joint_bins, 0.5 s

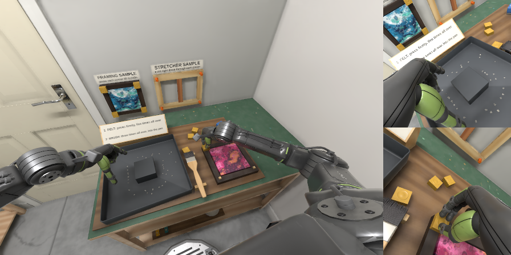R joints 33 52 -48 109 29 -67 57, 494 -255 862, 2 5 -100, 99 -11 2, 9, tips 15 34 124, 23 58 125, 6 58 125, -10 40 66, -21 39 60. L joints 68 56 -78 120 59 -53 55, 443 120 962, -10 -28 -95, -94 33 0, 71, tips 16 12 123, 15 -106 124, 6 -44 74, -10 -40 67, -21 -39 60. Torso joints 457. Base. Camera 92 -27 1430, 67 -25 -70, -35 -94 0

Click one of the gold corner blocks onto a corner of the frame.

132 131 131 135 133 120 127 26 128 128 128 129 129 128 129 129 129 128 128 128 128 128 128 128 129 128 129 128 128 129 189 128 128 128 128 128 128 128 128 128 128 128 128 128 128 128 128 128 128 128
